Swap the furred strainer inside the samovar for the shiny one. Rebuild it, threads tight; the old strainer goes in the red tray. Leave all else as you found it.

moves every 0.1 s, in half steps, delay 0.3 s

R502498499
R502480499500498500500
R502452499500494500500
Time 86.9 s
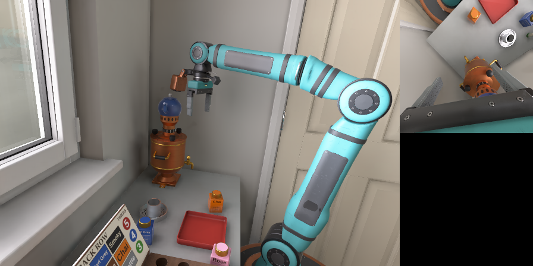C517 R503553488500600500441500419110

R493432500500474500500
R482426505500444500500
R468434509500420500500
R459446512500408500500
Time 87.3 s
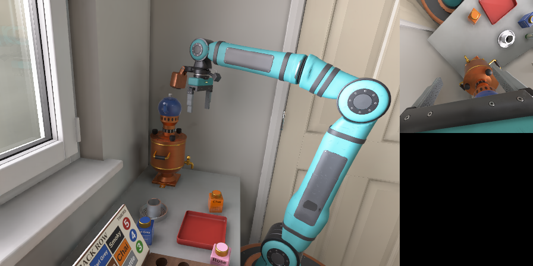C517 R503547488500600500446500416110

R456458514500404500500
R456468515500402500500
R457472515500402500500
R457476514500402500500
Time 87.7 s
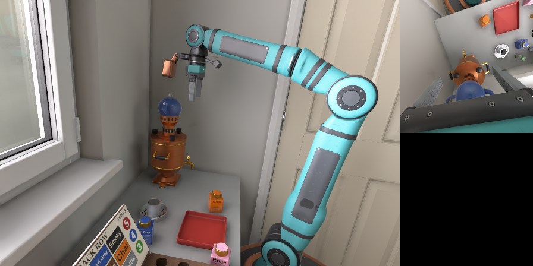C517 R496537490500600500494500400110

R455478514500404500500
R453480515500404500500
R450480514500404500500
R446480515500404500500
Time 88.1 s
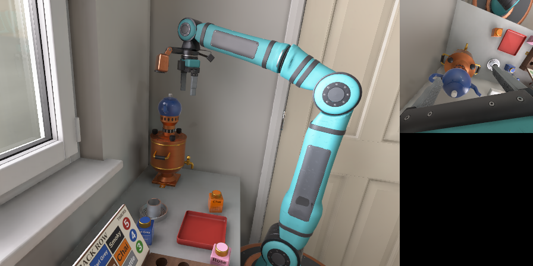C517 R488533493500600500551500414110

R443482517500408500500
R440484521500414500500
R451490517500436500500
R472494509500464500500
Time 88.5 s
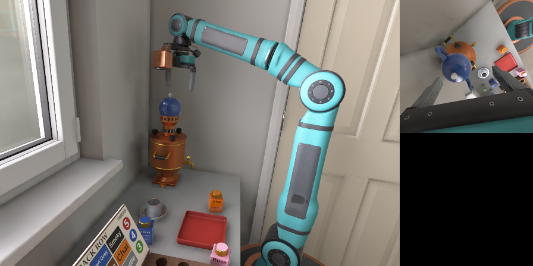C517 R478530496500600500590501456110

hold
hold
hold
hold
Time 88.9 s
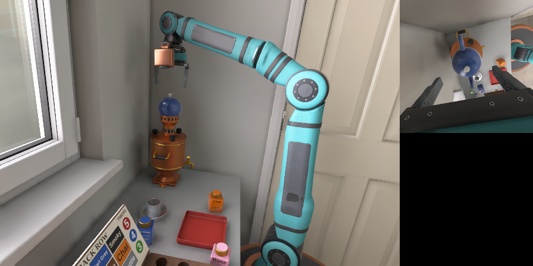C517 R472529498500600500599500484110

hold
hold
R504494499
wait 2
R504498497
hold
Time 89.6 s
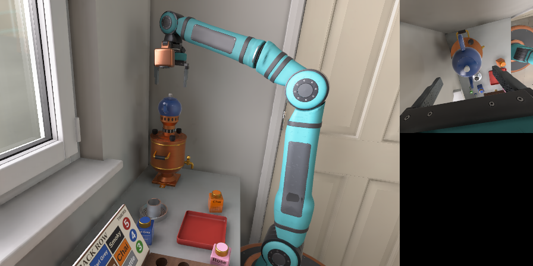C517 R472528498500600500599500484110

hold
E500503
E497521
E492552
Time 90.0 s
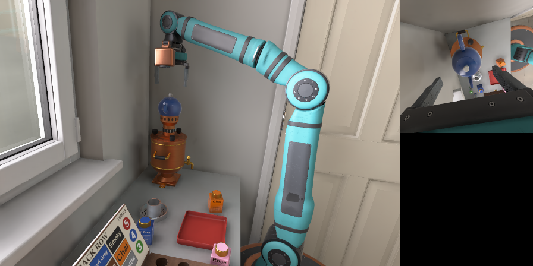C517 R472528498500600500599500484110

E486583
E483603
E483602
E487581
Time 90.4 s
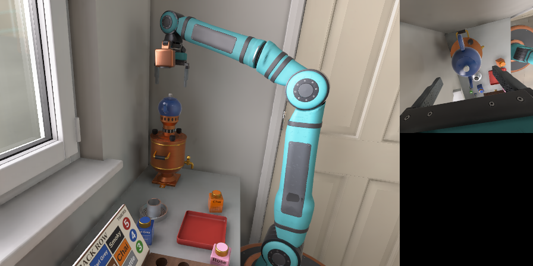C517 R472528498500600500599500484110

hold
hold
hold
hold
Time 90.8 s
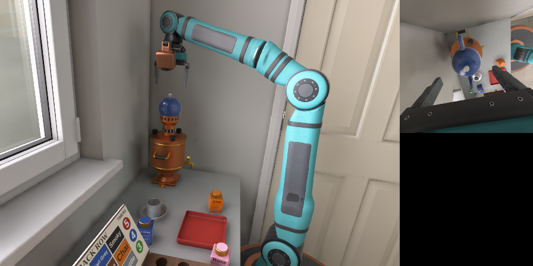C517 R472528498500600500599500484110

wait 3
R502520500
R502542500
R502560500
R502564500500498500500
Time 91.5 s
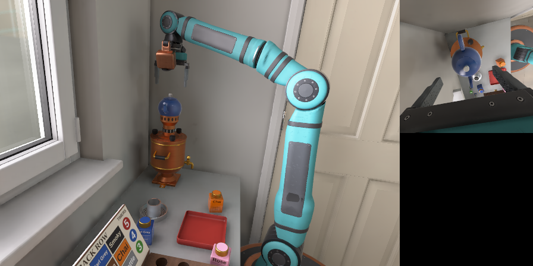C517 R472528498500600500599500484110

R502568500
R502568500
R502568498
R502564498
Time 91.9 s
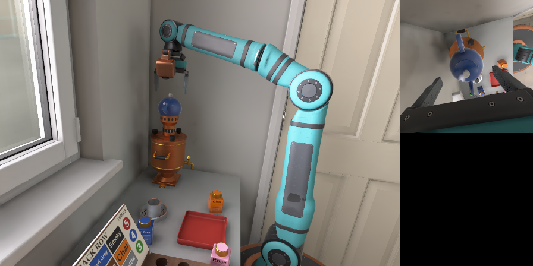C517 R472540498500600500599500484110

R502552498
R502538500
R502520500
hold
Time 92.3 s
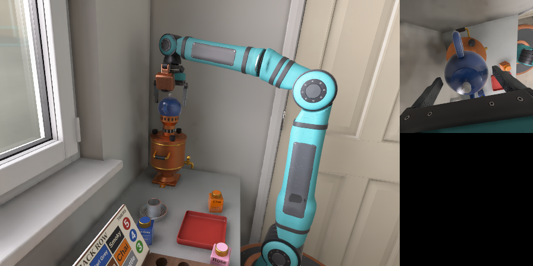C517 R472551498500600500599500485110

hold
R502498500500500500460
R502498500500500500460
R502498500500500500490
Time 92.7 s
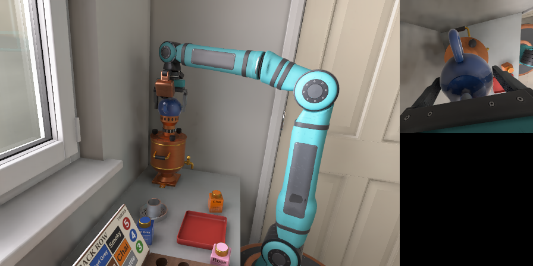C517 R472555498500600500599500485110

R502500500500500500490
R502500500500500500490
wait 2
R502478500
R504458497
R518442487
R536440474
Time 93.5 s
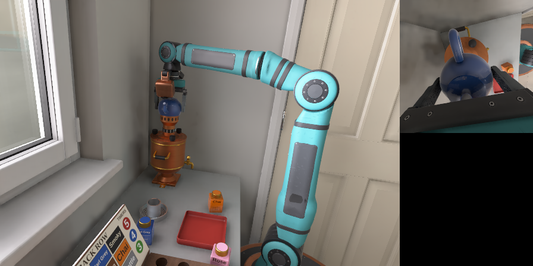C517 R472555498500600500599500485105

R562454456
R579472445500498500500
R591496437
R591514435500498500500
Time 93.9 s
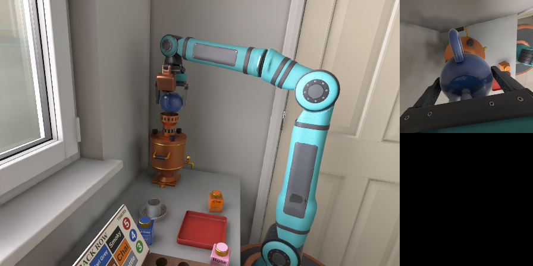C517 R477546495500600500599500485105

R586540439500498500500
R577560446
R566578454500496500500
R555590462
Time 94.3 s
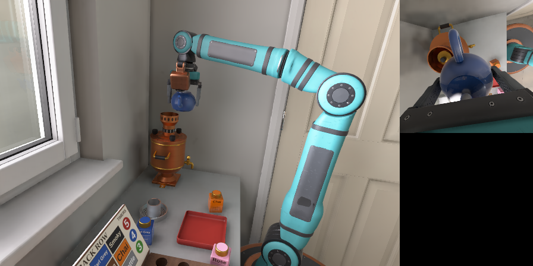C517 R490547485500600500599500486105

R544598468
R535604475500498500500
R528606480500496500500
R522608485
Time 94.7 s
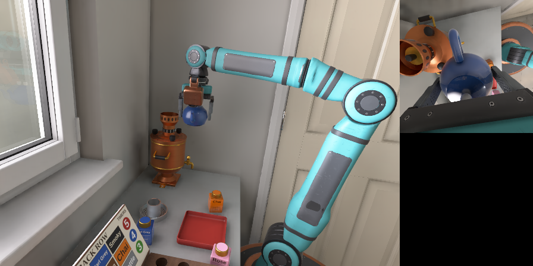C517 R501561477500600501599500487105

R517610488
R513610491500498500500
R509612493
R508612495500496500500
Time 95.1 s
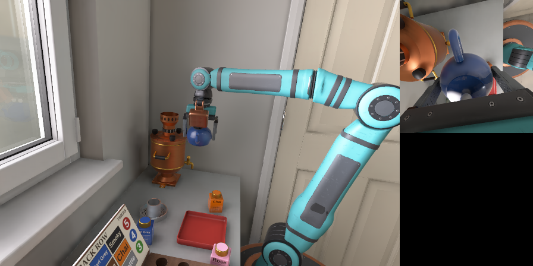C517 R506581474500600501599500489105

R506612497
R504612498
R504612498500498500500
R502610498
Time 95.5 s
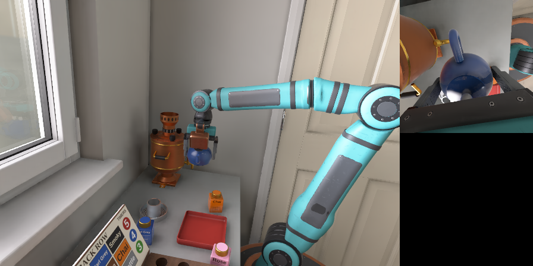C517 R507604473500600501600500491105

R502598500
R502582500
R502560500
R502540498
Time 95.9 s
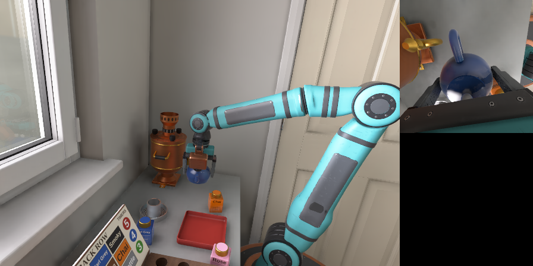C517 R507621473500600501600500492105

R502520500
hold
hold
hold
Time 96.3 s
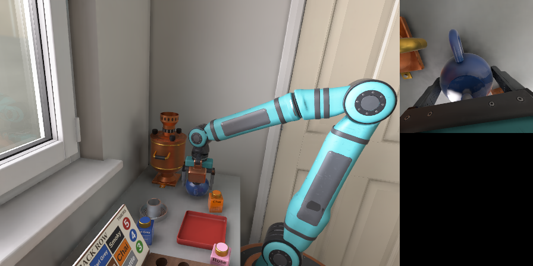C517 R507633473500600501600500492105

R502500498500500500510
hold
hold
hold
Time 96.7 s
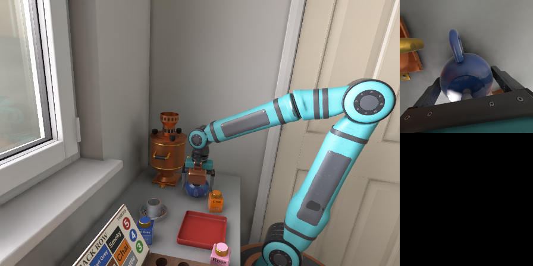C517 R507633473500600501600500492110

R502494500
R502470500
R502440500
R500410500
R500394500
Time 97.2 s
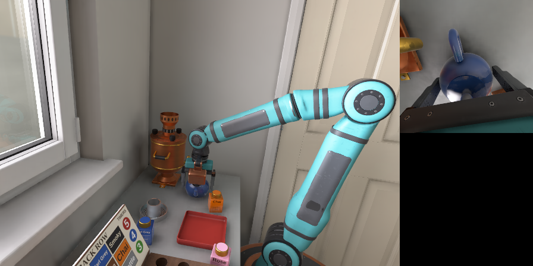C517 R508632473500600500600500492110

R500382500500498500500
R500376500500494500500
R498372500500490500500
R496370502500488500500
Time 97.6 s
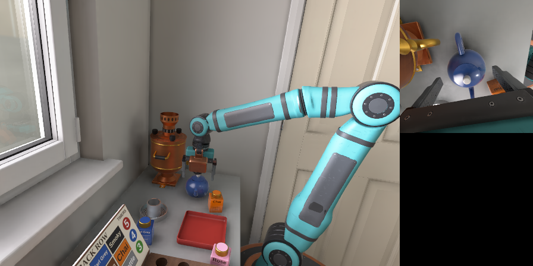C517 R507615473500600501600500492110

R490370507500484500500
R484370510500482500500
R478372516500482500500
R472374519500480500460
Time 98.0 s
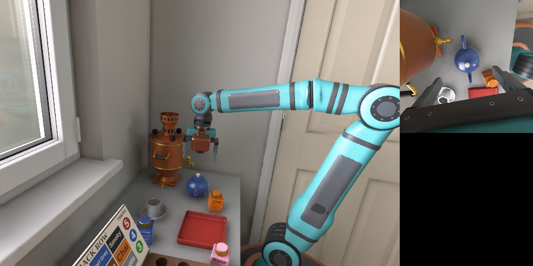C517 R507592474500600501600500499110

R463378526500480500460
R453382532500478498460
R441394542500480498460
R430404549500480500462
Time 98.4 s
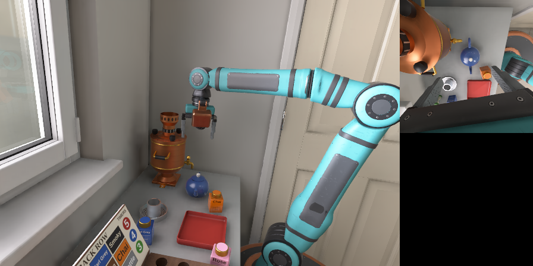C517 R502570477499600500599501511084

R417422558500480500500
R409438565500482500500
R404462568500484500500
R408482565500486500500
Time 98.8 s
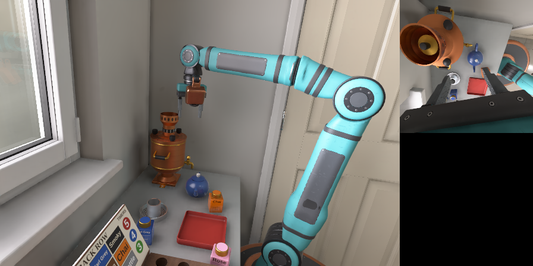C517 R491553485500600500597500523060

R429508550
R454528534502494501500
R479526514
hold
